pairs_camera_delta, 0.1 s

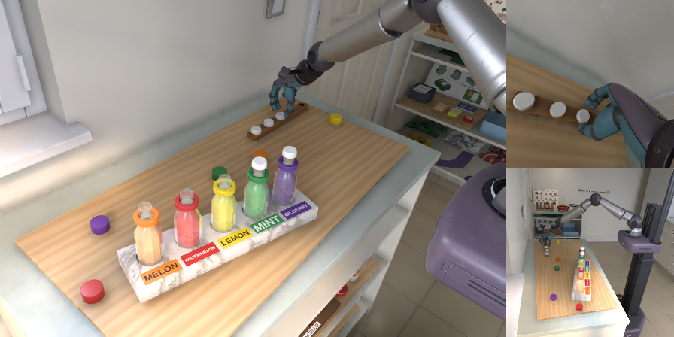R 89 -180 1232, -7 80 60, -57 -52 63, 37, tips 15 21 125, 23 73 126, 6 74 125, -10 40 66, -21 39 59. Base. Camera 1491, 7 -80 -60

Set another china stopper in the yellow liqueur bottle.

position x=-1 y=+9 z=+6 grip=-10 thumb thumb_x=+0 thumb_y=+5 thumb_z=+0 index index_x=+0 index_y=-6 index_z=+0 middle middle_x=+0 middle_y=-5 middle_z=+0 ring ring_x=+0 ring_y=+0 ring_z=+0 little little_x=+1 little_y=+0 little_z=+0 | base forward=+0 left=+0 turn_left=+0.0
